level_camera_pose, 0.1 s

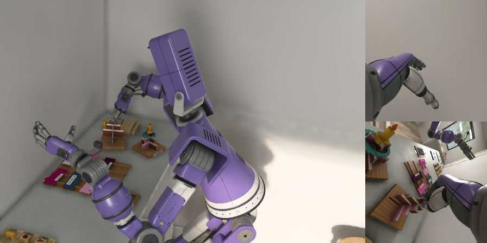R -247 1034 1921, -49 87 -7, 3 -7 -100, 0, tips 16 39 124, 24 52 126, 7 52 125, -11 43 56. L -366 754 1323, -33 -17 93, 91 22 36, 96, tips 15 12 123, 21 -106 124, 4 -106 125, -13 -107 122. Base. Camera 1166, 4 47 88, 100 -8 0
R438758730451587493503493400000t500500500i500500500m500500500r500500500 L409688581467483593591522536096t500500500i500500500m500500500r500500500 B500500500

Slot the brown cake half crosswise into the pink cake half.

R438760730451587493503493400000t503517493i497491496m499493496
